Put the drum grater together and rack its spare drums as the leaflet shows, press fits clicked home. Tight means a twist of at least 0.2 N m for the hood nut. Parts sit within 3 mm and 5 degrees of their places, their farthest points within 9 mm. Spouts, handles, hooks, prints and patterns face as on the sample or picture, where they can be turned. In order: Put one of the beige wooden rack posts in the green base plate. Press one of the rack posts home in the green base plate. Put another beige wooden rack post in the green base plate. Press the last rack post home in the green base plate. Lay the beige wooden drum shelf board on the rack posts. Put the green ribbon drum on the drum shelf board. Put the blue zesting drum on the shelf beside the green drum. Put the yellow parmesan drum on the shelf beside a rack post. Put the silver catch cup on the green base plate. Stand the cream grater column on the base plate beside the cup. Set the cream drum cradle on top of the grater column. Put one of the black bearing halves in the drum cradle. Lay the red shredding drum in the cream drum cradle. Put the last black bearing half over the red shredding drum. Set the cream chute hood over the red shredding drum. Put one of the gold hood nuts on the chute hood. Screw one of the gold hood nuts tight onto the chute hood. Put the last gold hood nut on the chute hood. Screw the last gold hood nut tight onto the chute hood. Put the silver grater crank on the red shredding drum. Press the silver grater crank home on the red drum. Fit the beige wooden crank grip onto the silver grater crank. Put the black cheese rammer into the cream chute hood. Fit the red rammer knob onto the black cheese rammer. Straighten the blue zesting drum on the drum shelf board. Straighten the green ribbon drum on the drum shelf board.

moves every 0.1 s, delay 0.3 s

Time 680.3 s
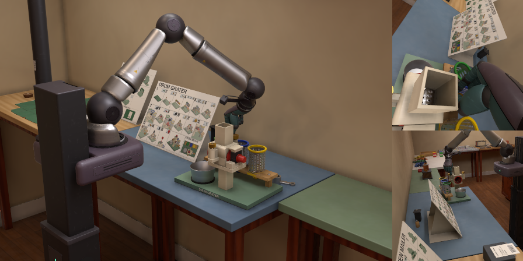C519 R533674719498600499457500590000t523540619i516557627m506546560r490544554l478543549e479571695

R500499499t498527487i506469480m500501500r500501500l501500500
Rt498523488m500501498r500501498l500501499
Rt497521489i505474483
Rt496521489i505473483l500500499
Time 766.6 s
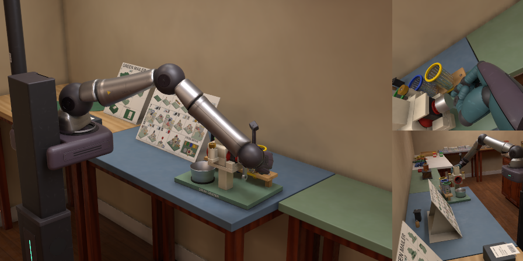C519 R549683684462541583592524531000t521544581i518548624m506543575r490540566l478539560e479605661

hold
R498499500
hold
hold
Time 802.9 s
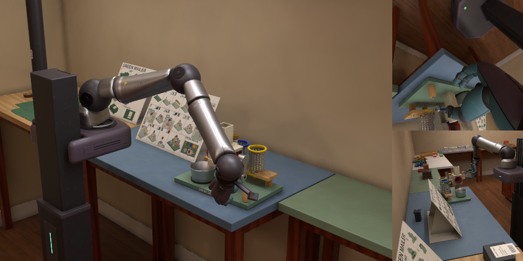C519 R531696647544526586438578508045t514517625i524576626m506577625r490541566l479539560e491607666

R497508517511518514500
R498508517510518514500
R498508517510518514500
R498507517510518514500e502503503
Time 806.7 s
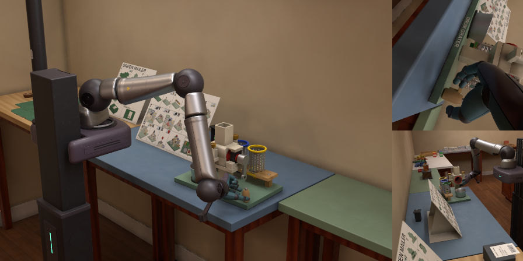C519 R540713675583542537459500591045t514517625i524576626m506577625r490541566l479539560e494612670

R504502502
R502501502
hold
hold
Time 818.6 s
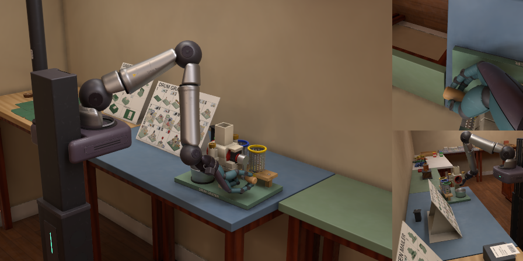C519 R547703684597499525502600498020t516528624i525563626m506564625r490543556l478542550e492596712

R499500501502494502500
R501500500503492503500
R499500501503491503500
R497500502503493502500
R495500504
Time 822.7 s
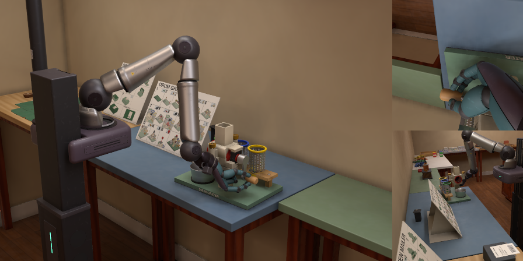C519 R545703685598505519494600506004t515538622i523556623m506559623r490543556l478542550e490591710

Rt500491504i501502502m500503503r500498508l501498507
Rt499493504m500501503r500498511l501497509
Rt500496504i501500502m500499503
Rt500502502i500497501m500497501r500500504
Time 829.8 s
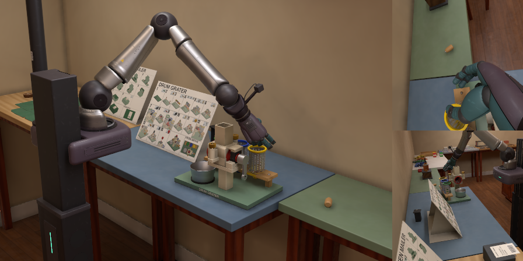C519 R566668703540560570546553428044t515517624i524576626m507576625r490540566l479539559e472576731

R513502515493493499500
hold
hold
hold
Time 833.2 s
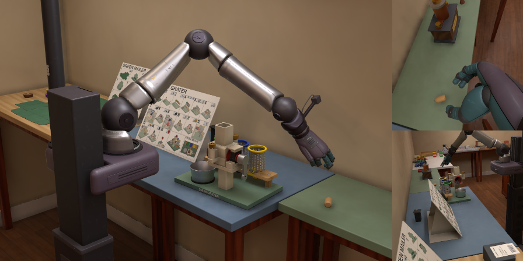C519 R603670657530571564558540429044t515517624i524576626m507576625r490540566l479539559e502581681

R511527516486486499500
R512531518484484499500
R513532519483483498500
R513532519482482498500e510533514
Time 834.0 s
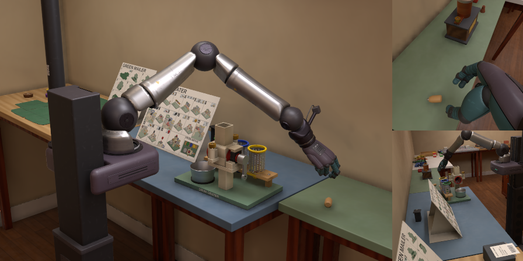C519 R609687665515587548578519440044t515517624i524576626m507576625r490540566l479539559e508596686

R512533519483483498500
R511533519484484499500
R510531516487487499500
R507528513490490499500
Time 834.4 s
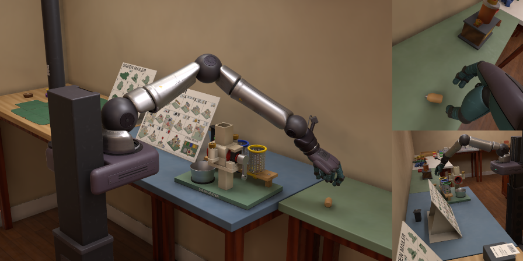C519 R613698671508595531589507454044t515517624i524576626m507576625r490540566l479539559e510607690

R504521508494494499500
R502513504
R500506501
hold
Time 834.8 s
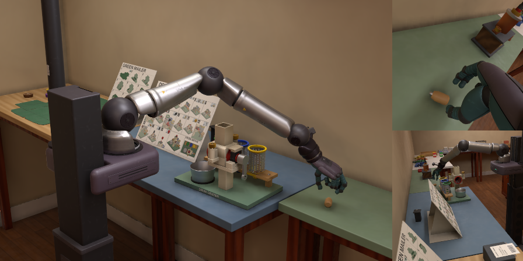C519 R617709675505598518594501467044t515517624i524576626m507576625r490540566l479539559e511617692

R499501499
hold
hold
R499499500
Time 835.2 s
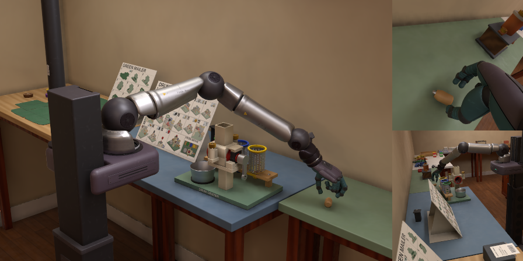C519 R617711676505598517595500469044t515517624i524576626m507576625r490540566l479539559e512619692

R499500500
R499502500
R499504500e500508502
R499506501
R499507501
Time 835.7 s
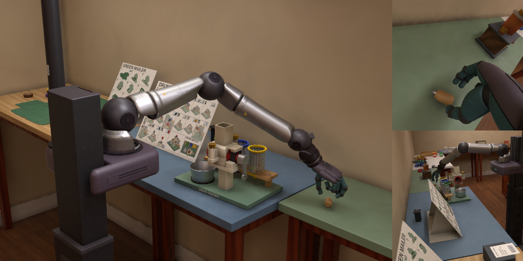C519 R617712676505598517595500469044t515517624i524576626m507576625r490540566l479539559e512619692

R499507501
R499507500
R499506501
R499506501
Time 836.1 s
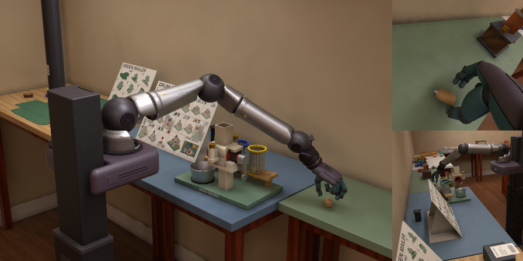C519 R617714677505598517595500469044t515517624i524576626m507576625r490540566l479539559e512621692

R499506501
R499507500
R499507500
R499507501
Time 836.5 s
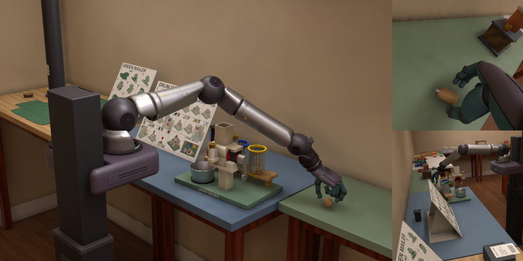C519 R617716677505598517595500469044t515517624i524576626m507576625r490540566l479539559e512623692

R499507501
R499507501
R499506501
R499506501
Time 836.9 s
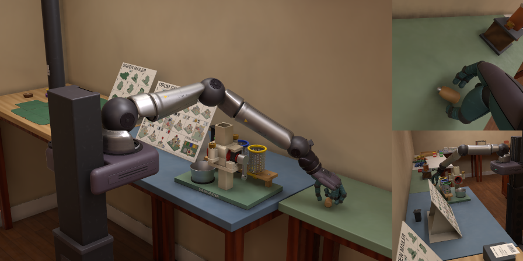C519 R617719677505598517595500469044t515517624i524576626m507576625r490540566l479539559e512625692

hold
hold
hold
hold
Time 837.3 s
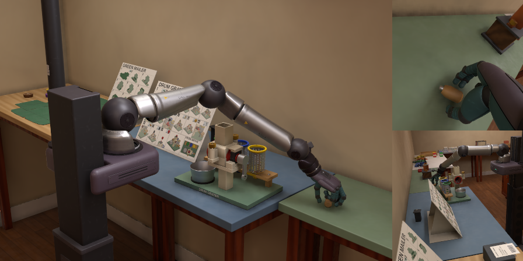C519 R617721678505598517595500469044t515517624i524576626m507576625r490540566l479539559e512626692

Rt500506500i500494500m500495500
hold
Ri500494500
Rt500504500i500494500m500495500
Rt500503500i500494500
Rt500503500i500494500m500495500
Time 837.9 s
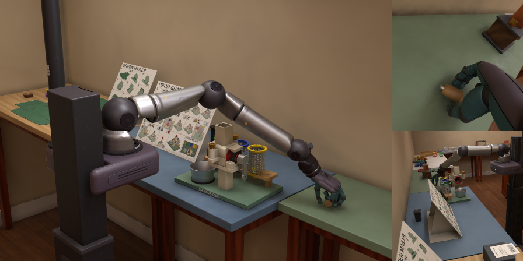C519 R617721678505598517595500469034t515522624i524571626m507572625r490540566l479539559e512626691

Rt500504500i500494500m500495500
Ri500494499m500495500
Rt500499500i500499499m500495500
Rt500502500i499497499m500499500
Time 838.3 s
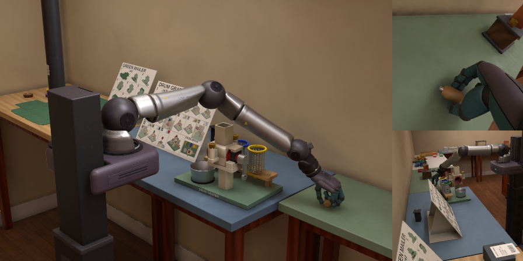C519 R617721678505598517595500469025t515525624i524564626m507567625r490540566l479539559e512626691

Rt501510498i499495499m500498499r500500499l500500499
Rt501517496i499492498m499496498r500500497l501500497
Rt502519494i499490497m499493497
Rt502518495i498490497r500500497
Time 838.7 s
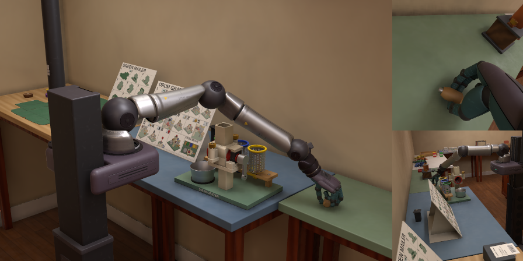C519 R617721678505598517595500469024t515524625i524562625m507563625r490540566l479539559e512626691

Ri498489497m500492497r500500497l500500498
Rl500500498
R499498499r500500497l500501498
R499495499t502518495r500500497l501501498
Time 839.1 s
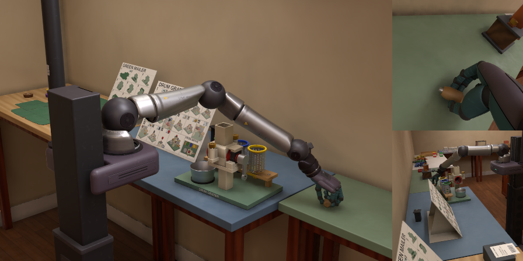C519 R617721678505598517595500469021t515527624i524562626m506564625r491540562l479539556e512626691

R498490499499499500500
R495484500499497501500r499501498l500501498
R490481500499495503500
R483481501498491507500
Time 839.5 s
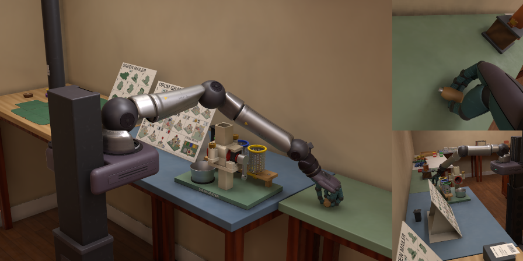C519 R617721678505598517595500469021t515527624i524562626m507563625r491540559l479540554e512626692

R475484500497488510500r500501499l500501499
R470486500497484512500e497477499
R467489500497483514500e497479498
R465490501497482515500r500501499e497482498
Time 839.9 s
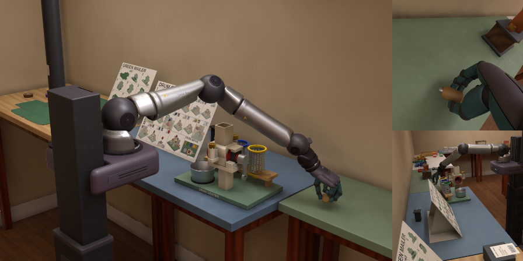C519 R614715678500599515597504475021t515527624i524562626m507563625r490541557l479541552e511618692

R465492501496482515500
R464491501496481515500
R464492501496481515500
R464492501497481515500
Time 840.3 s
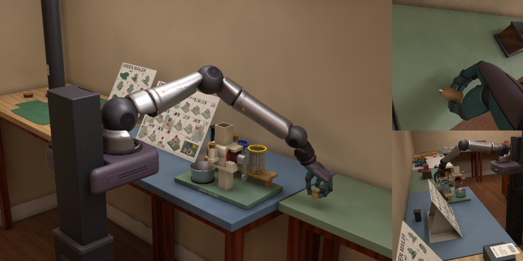C519 R603712678482598510598518493021t515527624i524562626m507563625r490542556l478542551e510611691

R464492501497482515500
R464492501497482515500
R464492501496482515500
R464492502496481515500
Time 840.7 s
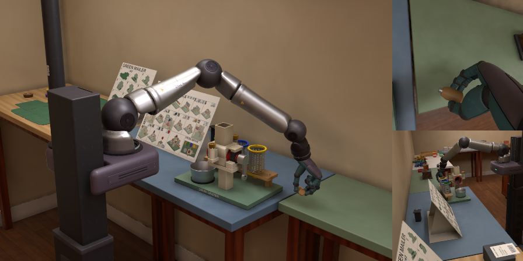C519 R591709679465594500593534513021t515527624i524562626m507563625r490542556l478542551e509606691

R464492502496481514500e495496506
R464492502496481515500e494498507
R464492502496482515500e494498507
R464493502497482515500e494499507
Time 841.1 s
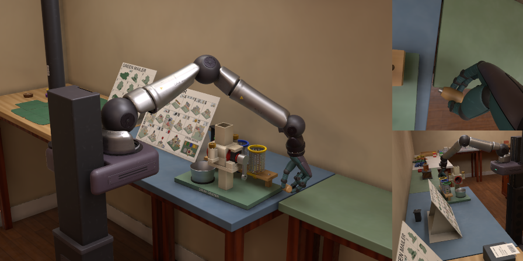C519 R578707679451587487582550529021t515527624i524562626m507563625r490542556l478542551e507604692

R464493503497482514500
R464494504497483513500
R466495505497485512500
R470496507498489509500t503518495r499501500
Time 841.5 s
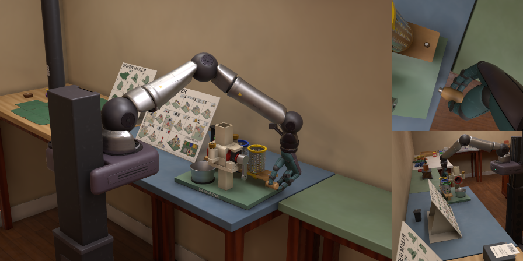C519 R566704679442577473565563542021t515527624i524562626m507563625r490542556l478542551e505602694

R475497509498493507500
R483498508
R489498507
R494499503
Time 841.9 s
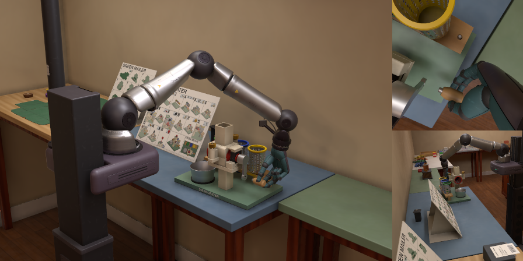C519 R556702681439569461549572550021t515527624i524562626m507563625r490543556l478542551e502601697

hold
hold
hold
R500500501500501499500
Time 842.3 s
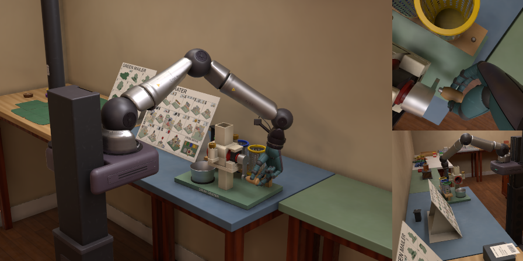C519 R552702683438567459546574550021t515527624i524562626m507563625r489543556l478542551e500600699

R500500502500503499500
R500500503499504498500
R500500503499505498500
hold
hold
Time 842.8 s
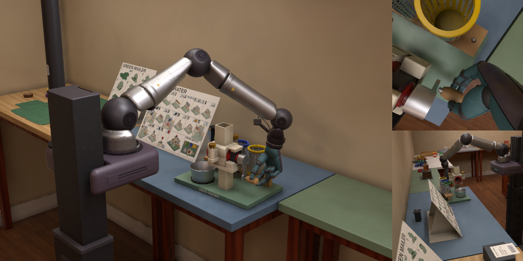C519 R552702684437567461548573548021t515527624i524562626m507563625r489543556l478542551e500600699

hold
hold
hold
R499498499
hold
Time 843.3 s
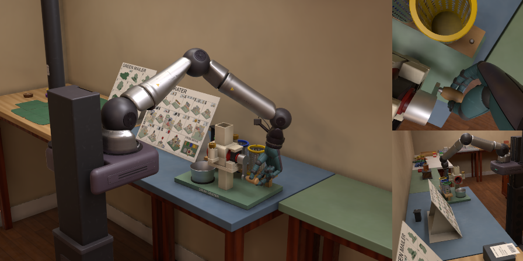C519 R552702684437568462550573546021t515527624i524562626m507563625r489543556l478542551e499600699

R498499500
R497499501
R496500502
R496499502
R496500502
R497499502
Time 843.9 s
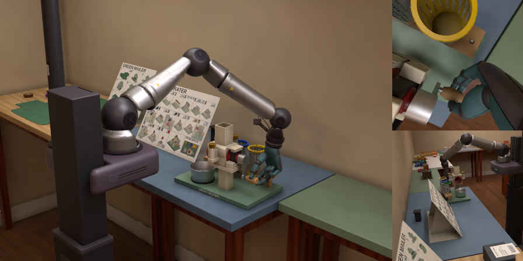C519 R552702685437568462550573546021t515527624i524562626m507563625r489543556l478542551e499600700

hold
R498499501
hold
hold
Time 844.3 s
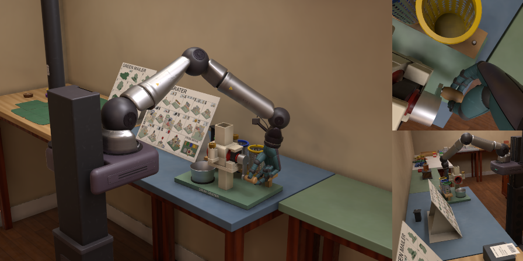C519 R551702686437568462550573546021t515527624i524562626m507563625r489543556l478542551e498599700

hold
R498500500t504528490i497484494m499487494
R496500501t506538483i496478491m499482491
R495499503t506539483m499482491
R494499504t506539482i496477490m499481490
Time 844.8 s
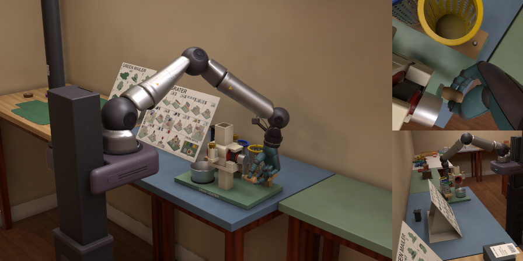C519 R551702686437568462550573546020t515527624i524562626m506563625r489543556l478542551e498599700

R494499505t506539482
hold
hold
Rt508540482
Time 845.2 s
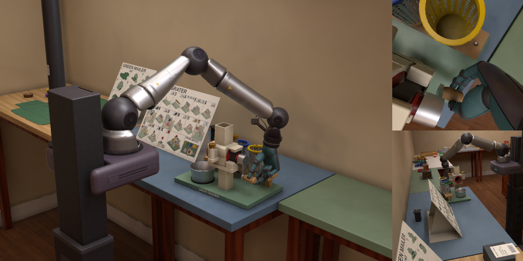C519 R550703686437568462551573546019t514528624i528560626m509563625r489543556l478542551e497599701

hold
Rt510540482
R495498503500500501500
R496498501499502500500e497503504
R497499500499504499500t511540481m495480490
R498499498498505498500
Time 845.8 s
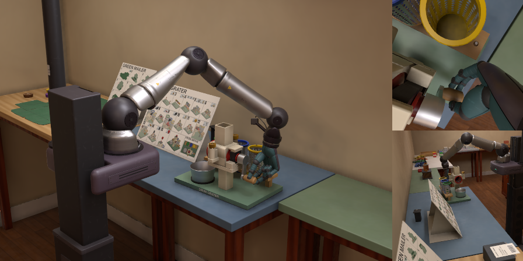C519 R550703686437568462551573546019t513528624i529560625m510563625r489543556l478542551e497599701

R498499499498506498500
R498499499498505498500
R497499500498505498500t512541481i491478490m500481491
hold
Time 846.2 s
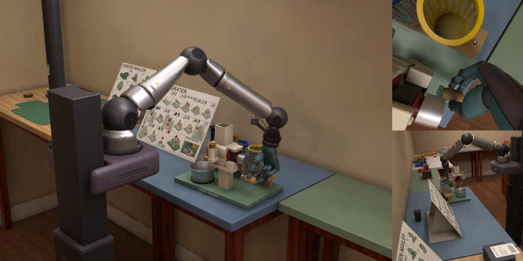C519 R550702686437568463554573542019t514527624i529560625m505563625r489543556l478542551e496599702

R496499501499503499500
R496499502499503499500
R496499502499503499500t513541480i491477489
R495499502
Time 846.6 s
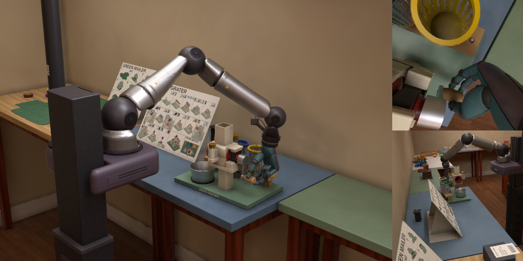C519 R550702686436569465557573538019t514527624i528560625m503562625r489543556l478542551e495599703

R495500502500502499500
Ri490476488
R496500502500501500500
hold
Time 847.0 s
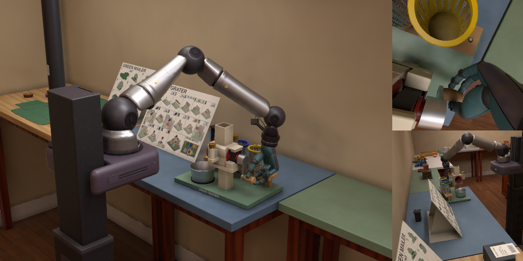C519 R550702686436569466559572536019t514527624i530559625m503562625r489543556l478542551e494599703

Rt515542480i497478490
hold
R496500502
R494499503i494477490m502481490
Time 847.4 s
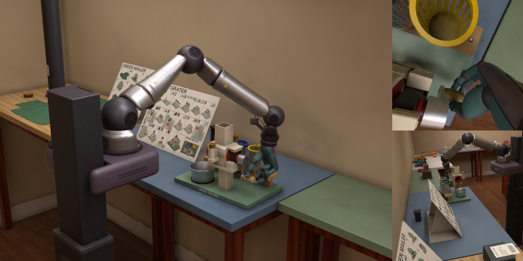C519 R549702686436569466559572536019t512527624i521560625m503562625r489543556l478542551e494599703

R493499504
R491499505i492475489
R490499506i489475488
R490499506500501500500
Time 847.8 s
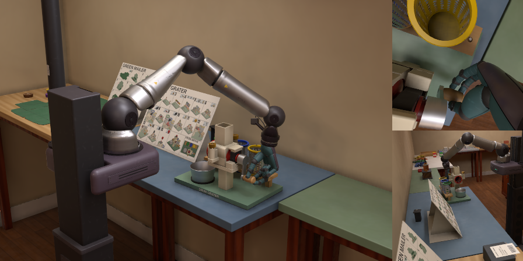C519 R549702686436569466559572535019t514527624i529559625m503562625r489543556l478542551e494598703

R491500506500502500500i496477490
R492501505500503500500i498479491
R492501505500504500500i500480492
R492501504i504483493
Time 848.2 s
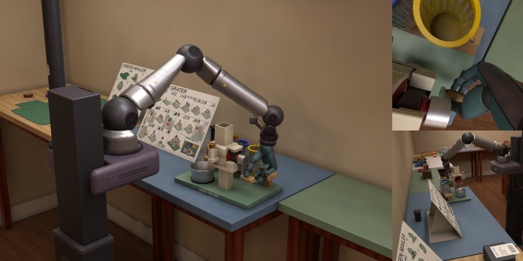C519 R548701686436569466560572535019t513527624i521560625m503562625r489543556l478542551e493598704

Rt512541480i502482492
hold
Ri498481491
hold
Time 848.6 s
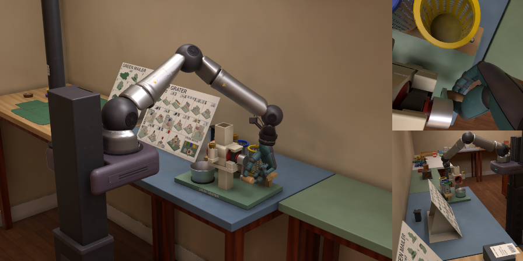C519 R548701687435569468561572533017t514528624i521559625m503562625r489543556l478542551e493597704

hold
Rt501530486i498490496m502484492
Rt500525489i499496499m502485493
R498502499t499513494i500504501m501494496r500500502l501499502
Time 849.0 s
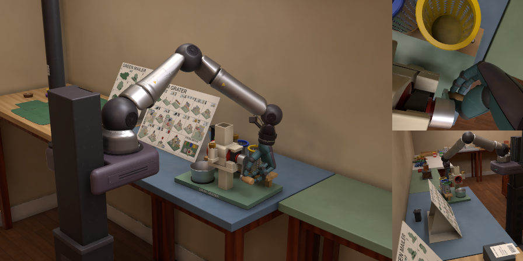C519 R547701688435569468561572533003t519536622i522548621m503561625r489543556l478542551e492597704

R500500498500500500500t499494501i502516503m501509501r501498506l501497504
Rt498480504i503521503m501520505r501498508l501498507
R502496499i501518503
Rt499486502m500509502r500499505l500500503
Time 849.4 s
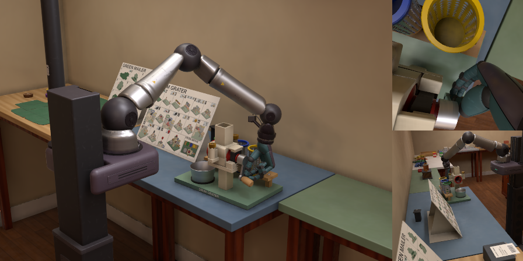C519 R546701689435569468560572533000t516543620i523552623m505552620r490543557l478541552e492597705

R500498500t500492500r499500502l500500502
R500498500t501495500
R500498501t501496501
R500498500t502497501
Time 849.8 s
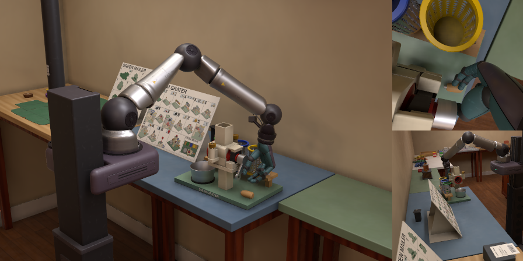C519 R547701688435569468561572533034t514523624i524572626m506572625r490540565l479539558e492597704

R500498500
hold
hold
hold
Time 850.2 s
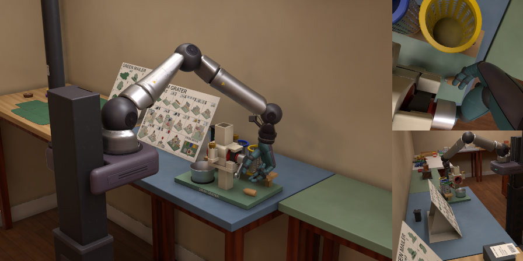C519 R547700688435569468561572533037t514520624i524572626m506572625r490541566l479539560e492597704

Rt503499500
hold
hold
Rt503499500
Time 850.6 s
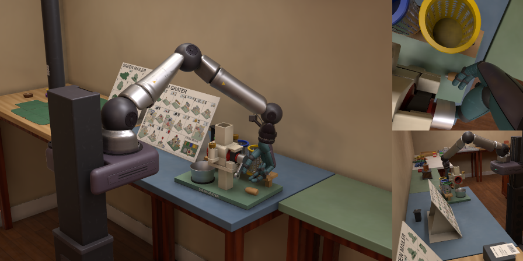C519 R547700689435569468561572533037t514520624i524572626m506572625r490541566l479539560e492597704

hold
R500499499
R502499496t503500501
R506498493
R509498490e507506497
